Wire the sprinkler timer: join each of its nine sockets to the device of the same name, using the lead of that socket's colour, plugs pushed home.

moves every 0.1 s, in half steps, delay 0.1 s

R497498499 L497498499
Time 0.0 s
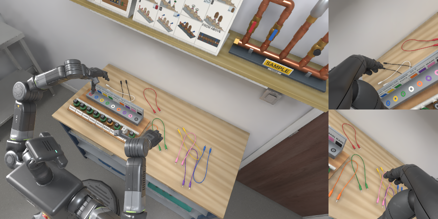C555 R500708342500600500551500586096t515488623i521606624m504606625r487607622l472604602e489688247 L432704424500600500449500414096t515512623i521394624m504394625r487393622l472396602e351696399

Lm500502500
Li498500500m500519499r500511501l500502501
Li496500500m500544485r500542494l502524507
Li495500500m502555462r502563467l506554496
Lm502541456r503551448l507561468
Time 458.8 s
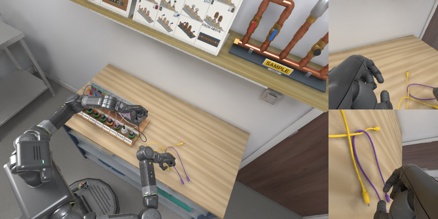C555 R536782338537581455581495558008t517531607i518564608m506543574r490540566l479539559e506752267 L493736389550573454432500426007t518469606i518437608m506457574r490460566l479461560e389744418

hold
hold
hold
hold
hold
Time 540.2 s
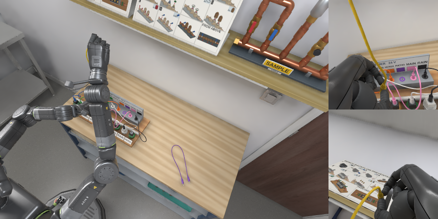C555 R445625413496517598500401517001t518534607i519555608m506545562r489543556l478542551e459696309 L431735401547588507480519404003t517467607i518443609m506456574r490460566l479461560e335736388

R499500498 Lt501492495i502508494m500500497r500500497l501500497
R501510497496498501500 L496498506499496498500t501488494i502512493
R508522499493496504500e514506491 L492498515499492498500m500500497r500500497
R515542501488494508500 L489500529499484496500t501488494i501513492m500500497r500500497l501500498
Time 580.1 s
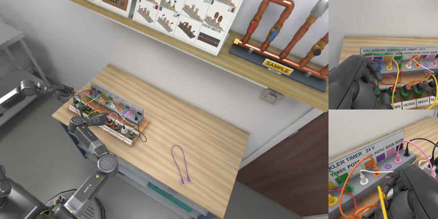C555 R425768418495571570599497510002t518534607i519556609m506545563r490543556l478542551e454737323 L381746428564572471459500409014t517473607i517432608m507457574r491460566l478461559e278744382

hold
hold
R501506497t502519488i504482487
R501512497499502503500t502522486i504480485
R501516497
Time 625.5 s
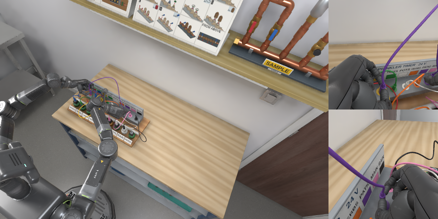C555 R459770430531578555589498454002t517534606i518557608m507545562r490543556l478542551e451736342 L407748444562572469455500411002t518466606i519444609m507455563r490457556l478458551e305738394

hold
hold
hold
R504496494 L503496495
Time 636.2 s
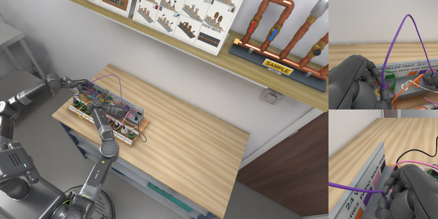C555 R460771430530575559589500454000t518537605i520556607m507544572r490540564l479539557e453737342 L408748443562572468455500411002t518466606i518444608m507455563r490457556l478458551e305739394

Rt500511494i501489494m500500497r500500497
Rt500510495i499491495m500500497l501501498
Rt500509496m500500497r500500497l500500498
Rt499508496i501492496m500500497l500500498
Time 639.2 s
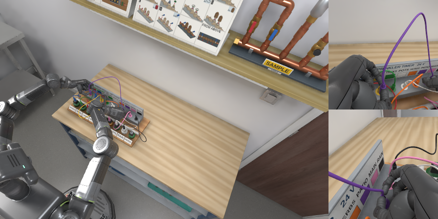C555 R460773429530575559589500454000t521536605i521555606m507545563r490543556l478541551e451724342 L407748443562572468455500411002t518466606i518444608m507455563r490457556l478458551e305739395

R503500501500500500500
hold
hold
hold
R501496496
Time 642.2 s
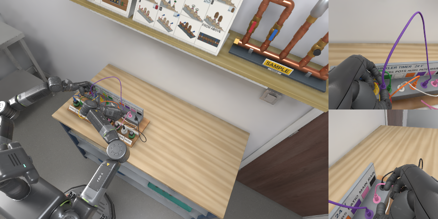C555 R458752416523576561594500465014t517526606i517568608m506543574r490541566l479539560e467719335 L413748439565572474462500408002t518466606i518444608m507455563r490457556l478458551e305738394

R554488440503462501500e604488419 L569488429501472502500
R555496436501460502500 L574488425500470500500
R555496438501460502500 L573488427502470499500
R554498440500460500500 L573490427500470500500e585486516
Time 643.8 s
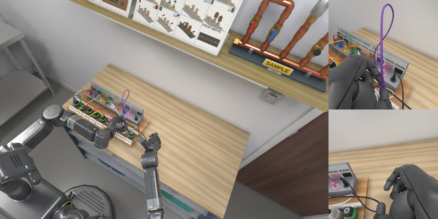C555 R501749367452573549573502569014t517527606i517568608m506543574r490541566l479539560e511727250 L470744385562573529540503409002t518466606i518444608m507455563r490457556l478458551e380722383

R536496456500468500500 L512552492500494500500e518508486
R525496468500476500500 L504560501e511522494
R515498480500484500500 L501562504e506536500
R505496490 L501558510e501546504
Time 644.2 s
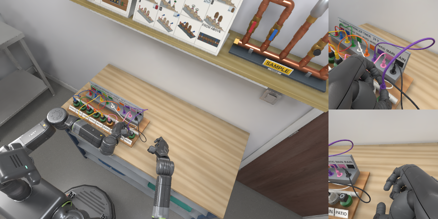C555 R508748359443572539558502582014t517527606i517568608m506543574r490541566l479539560e509729244 L473755384560573532544503410002t518466606i518444608m507455563r490457556l478458551e385723379

L506550517
L510540524
R497498499 L511528526
L509516522t502487493i503513492
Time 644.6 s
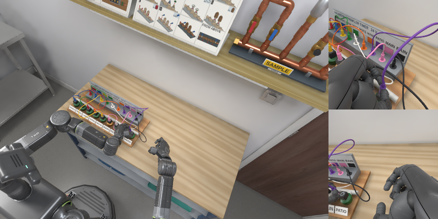C555 R508748358442572538556502583014t517527606i517568608m506543574r490541566l479539560e509729243 L475765388560573532544503410002t518466606i518444608m507455563r490457556l478458551e386731380

R497498499 L506508517
hold
L499498503
hold
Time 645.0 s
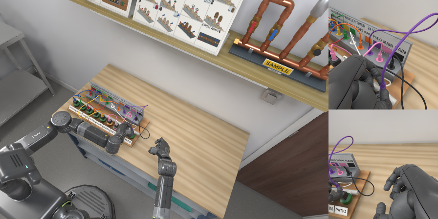C555 R508748358442572538556502583014t517527606i517568608m506543574r490541566l479539560e509729243 L477767391560573532544503410002t518466606i518444608m507455563r490457556l478458551e386732380

hold
hold
hold
hold
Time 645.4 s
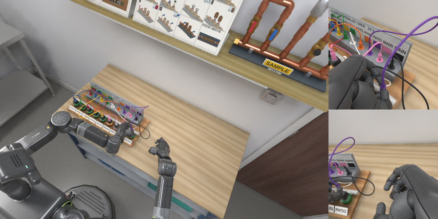C555 R508748358442572538556502583014t517527606i517568608m506543574r490541566l479539560e509729243 L477767391560573532544503410002t518466606i518444608m507455563r490457556l478458551e386732380

R494498502 L494498502
hold
hold
R496496499
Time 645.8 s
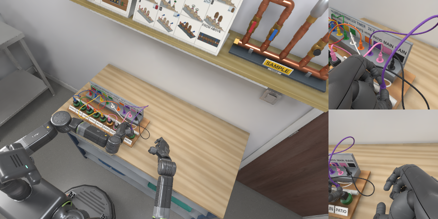C555 R508748358442572538556502583014t517527606i517568608m506543574r490541566l479539560e509729244 L477767391560573532544503410002t518466606i518444608m507455563r490457556l478458551e386732380

hold
hold
hold
L494498496501502502500
L491498490
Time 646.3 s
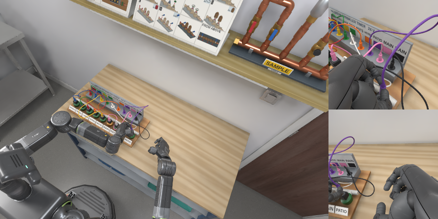C555 R508748358442572538556502583014t517527606i517568608m506543574r490541566l479539560e509729244 L477767391560573532544503410002t518466606i518444608m507455563r490457556l478458551e386732380

L491498492503502501500
L494500496503500501500
L497502499
L499504498
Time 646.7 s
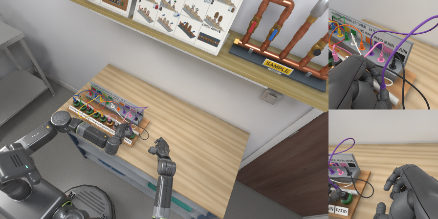C555 R508748358442572538556502583014t517527606i517568608m506543574r490541566l479539560e509729244 L476767390559574533543505410002t518466606i518444608m507455563r490457556l478458551e385732380

L497504499
L497504499
hold
L498502501
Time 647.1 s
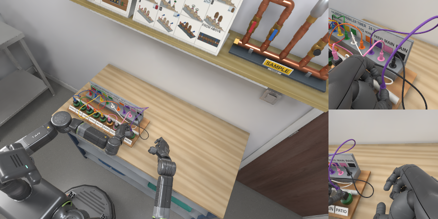C555 R508748358442572538556502583014t517527606i517568608m506543574r490541566l479539560e509729244 L476768390559574533543505410002t518466606i518444608m507455563r490457556l478458551e386733380

hold
hold
hold
L495504497t502482489i504518488
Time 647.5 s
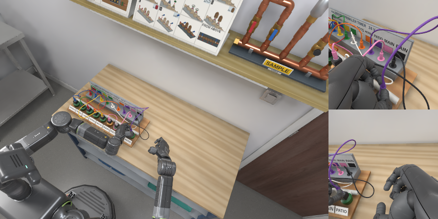C555 R508748358442572538556502583014t517527606i517568608m506543574r490541566l479539560e509729244 L476769390559574533543505410002t518466606i518444608m507455563r490457556l478458551e386733380

L495510497t502480488i505519487
L497514497i505520486e501524497
L497516497500500500500e503530495
L497516497
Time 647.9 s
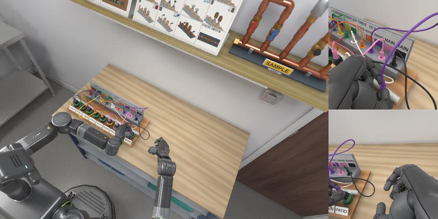C555 R508748358442572538556502583014t517527606i517568608m506543574r490541566l479539560e509729244 L476770390559574533543505410001t520466606i518444609m507455563r490457556l478458551e386735380

L497516497
L497518497t500480488
L499518496
L499516498
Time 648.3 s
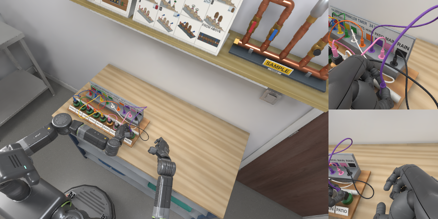C555 R508748358442572538556502583014t517527606i517568608m506543574r490541566l479539560e509729244 L475772390560573533544506410000t522465606i518444608m507455563r490457556l478458551e385738380

hold
hold
hold
hold
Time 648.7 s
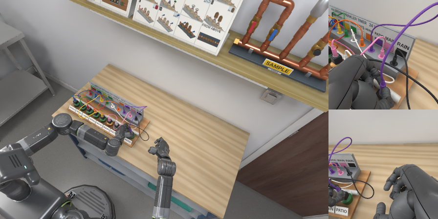C555 R508748358442572538556502583014t517527606i517568608m506543574r490541566l479539560e509729244 L475772390559573533544506410000t522464605i518444608m507455563r490457556l478458551e385738380

hold
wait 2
L497506497t498482489i504519487
L497500497500500500500t497488494i503513492m500501504r500502502l501501502
L497494497497500499500t496497498i501502497m500500507r500502506l501501503
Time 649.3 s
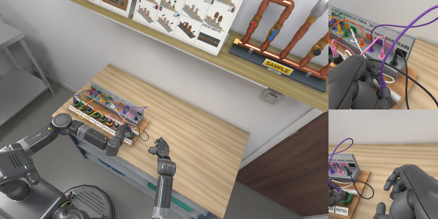C555 R508748358442572538556502583014t517527606i517568608m506543574r490541566l479539560e509729244 L475772390559573533543506410000t522464606i518444608m507455563r490457556l478458551e385738380

L497488497t496503500i500495499m500501510r500503507l501502507
L495482497495500497500t496503501r500501508l501502506
L495476497495500497500t497503501i499496500m500500505l500501504
L497476497495500497500i499497500r500500502
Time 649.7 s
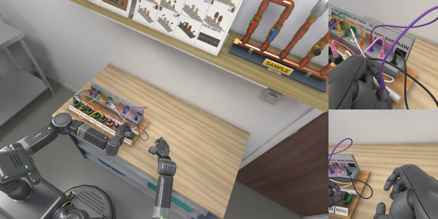C555 R508748358442572538556502583014t517527606i517568608m506543574r490541566l479539560e509729243 L476770390560574532543503410003t518467606i518440607m507456572r490460563l479461557e385737380

L497478499496500499500r500500501l500500501
L497486499t501500500
hold
hold
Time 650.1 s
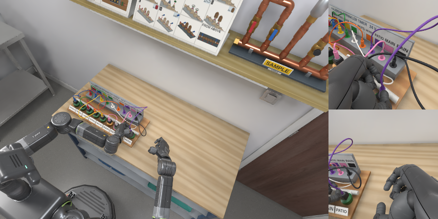C555 R508748358442572538556502583014t517527606i517568608m506543574r490541566l479539560e509729243 L475767389560574529544500410006t517468606i518438607m507456574r490460566l479461559e385736380

Li500500501
hold
hold
hold
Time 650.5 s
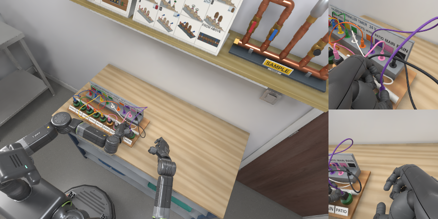C555 R508748358442572538556502583014t517527606i517568608m506543574r490541566l479539560e509729243 L475767389560574529544500410006t518468606i518438608m507456574r490460566l479461559e385736380

L496498499t499498500i500503500
Lt500495500i501505500
Lt500496500i501505500
L496500499t500497500
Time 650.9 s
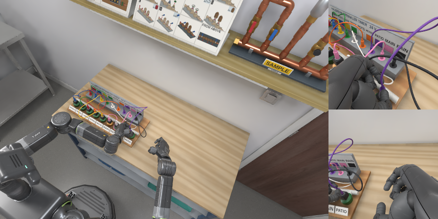C555 R508748358442572538556502583014t517527606i517568608m506543574r490541566l479539560e509729243 L475767389560574529544500410003t517466606i518440608m507456574r490460566l479461559e385736381

L496504499
L497508499t500502499i500503499
L497512499t500496497i501508496m500500498r500500498l500500499
L497516499t501491494i502512493m500500497r500500497l501500497
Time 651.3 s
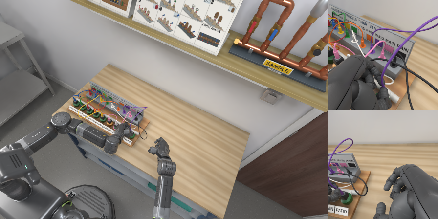C555 R508748358442572538556502583014t517527606i517568608m506543574r490541566l479539560e509729243 L475767389560574530544500410000t518463606i519444608m507456574r490460566l479461559e384736381

L499520498t501487493i503514492m500500497
L500526500i502513493m500500497r500500497l501499497
L501528502t500489495i501512494m500500497r500500497l501500498e505508496
L501530502t499489495i501511495m500500497l500500498e505508496
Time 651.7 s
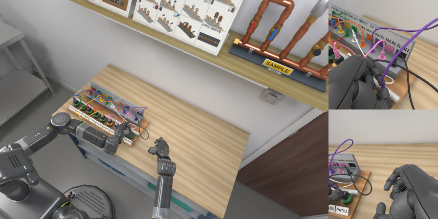C555 R508748358442572538556502583014t517527606i517568608m506543574r490541566l479539560e509729244 L475768389561573530544501410000t520465605i519445606m507456571r490460563l479461556e384737380

L501530502m500500497r500500497l500500498e505510496
Lm500500497l500500498
Li498509496m500500497r500499497l500499498
Lt497490496i497508496m500500497l500499498
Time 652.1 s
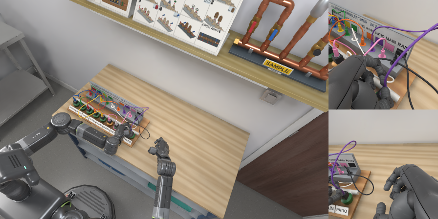C555 R508748358442572538556502583014t517527606i517568608m506543574r490541566l479539560e509729244 L475769389561573530544500410000t522464605i524446606m507456567r490460559l479460554e384737381

Lt497491497m500500497
Li497508497m500499498r500499499l500499499
Lt498492497
Lr499499499l500499499
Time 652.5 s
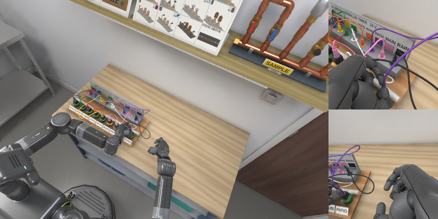C555 R508748358442572538556502583014t517527606i517568608m506543574r490541566l479539560e509729244 L475769390561573530544501410000t520464605i520445607m507456563r490459557l479459552e385737381

Lt499492497i501508497r499499499
hold
hold
hold
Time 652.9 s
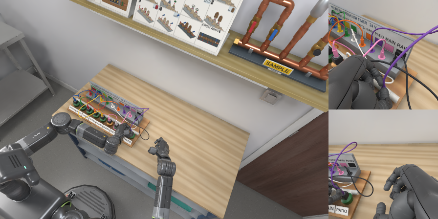C555 R508748358442572538556502583014t517527606i517568608m506543574r490541566l479539560e509729244 L475769390561573530544501410000t519465605i519445606m507455563r490458556l478458551e385737381

hold
hold
hold
hold
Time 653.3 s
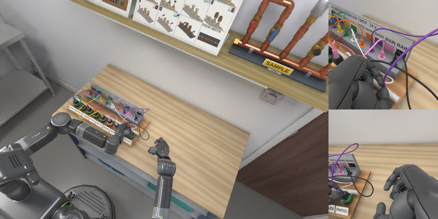C555 R508748358442572538556502583014t517527606i517568608m506543574r490541566l479539560e509729244 L475769390561573530544501410000t519465605i519445606m507455563r490458556l478458551e385737381

hold
hold
hold
hold
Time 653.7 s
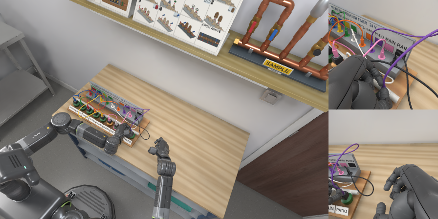C555 R508748358442572538556502583014t517527606i517568608m506543574r490541566l479539560e509729244 L475769390561573530544501410000t519465605i519445606m507455563r490458556l478458551e385737381

R494490496499496498500t500503500i500498500 L497512497498500501500t499493497i501506497m500500501r500499500l500500501
R489478487497490499500t501508497i501492497m500500499r500500499l500500499 L495502497500500500500t499499501i500499500m500499503r500501502l500500503
R479460473494484496500t500501500i500498500m501500500r499500500 L494500496t498506502i499490501m500503507r500501505l501502506
R470446461492478494500t501504499i501495499m500500499 L490498495t498509502i498488501m500503508r500502509l501502507
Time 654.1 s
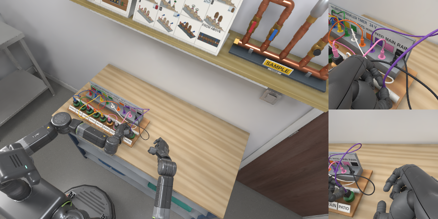C555 R507745356441573534552502585007t517531605i518563606m506543574r490541565l479539559e509729243 L475769390561573530543500410000t519464605i519445606m507455565r490458557l478458553e384737381

R461430452489472491500t501513495i502487494m500500497r500500498l500500498 L483494493t497511502i498487501m499501507
R457424447488466489500t500500501i500500501m500500501r500500501l500500501 L475486489t499506500i499491500m499499505l501501503
R458426449489466491500 L468472487t500501499l500500501
R462438456491472492500 L461456485i499495501l500500501
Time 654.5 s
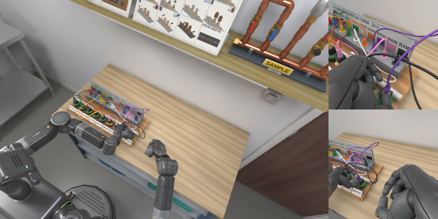C555 R500732346441579517534506594000t518537604i519558605m506543573r490540565l478539559e509726244 L473768388561573529543500410014t517474607i518433607m506457573r490460566l479461559e383737382

R470452468494480494500 L459440484500502500500t500499500e480460515
R480468479494486496500 L462434481500508500500i499499500e474438517
R491484490 L468432481498518501500i500503500e468438519
Re499494498 L473434483496524499500e461456521
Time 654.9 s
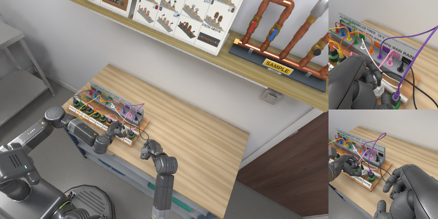C555 R494723339442582505522509597007t517531606i518563608m507543575r490540566l478539560e509723246 L465756384563573527540500408015t517473606i517429608m506456574r490460566l478461560e378729385

L476438485496532499500i500503500
L475442483496536499500
L475448481494538502500i500501500
L477448482494540502500
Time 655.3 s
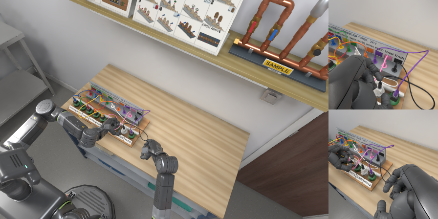C555 R495723339442581505522510597007t517531606i518563608m507543575r490540566l478539560e509722246 L461744380567574510518497402014t517473606i517432608m506456574r490460566l478461560e369722390

L480454483496536501500
L483460487498530501500e462488513
L486470490498522501500e475486506
L491480492498514501500
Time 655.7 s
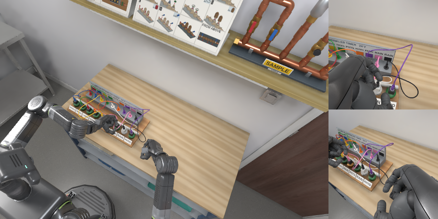C555 R495723339442581505522510597007t517531606i518563608m507543575r490540566l478539560e509722246 L457735376566575492494495400014t517473606i517432608m506456574r490460566l478461560e359720394

L494490496
hold
hold
hold
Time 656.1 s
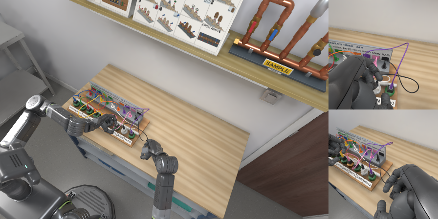C555 R495723339442581505522510597007t517531606i518563608m507543575r490540566l478539560e509722246 L456733376565575489489494401014t517473606i517432608m506456574r490460566l478461560e357719394

hold
hold
hold
hold
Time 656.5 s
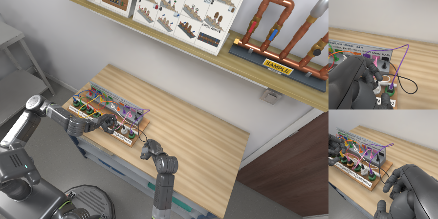C555 R495723339442581505522510597007t517531606i518563608m507543575r490540566l478539560e509722246 L456733376565575489489494401014t517473606i517432608m506456574r490460566l478461560e357719395

hold
hold
hold
hold
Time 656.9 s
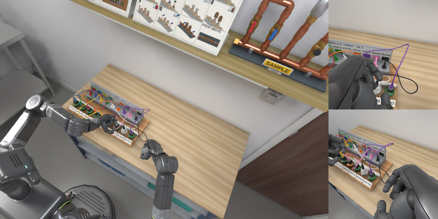C555 R495723339442581505522510597007t517531606i518563608m507543575r490540566l478539560e509722246 L456733376565575489490494401014t517473606i517432608m506456574r490460566l478461560e357719395

hold
hold
hold
hold
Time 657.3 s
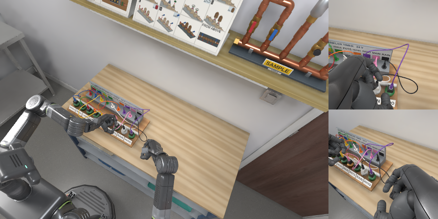C555 R495723339442581505522510597007t517531606i518563608m507543575r490540566l478539560e509722246 L456733376565575489490494401014t517473606i517432608m506456574r490460566l478461560e357719395

hold
hold
hold
hold
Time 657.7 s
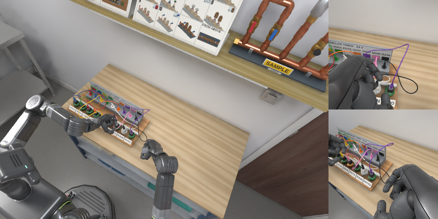C555 R495723339442581505522510597007t517531606i518563608m507543575r490540566l478539560e509722246 L456733376565575489490494401014t517473606i517432608m506456574r490460566l478461560e357719395

done
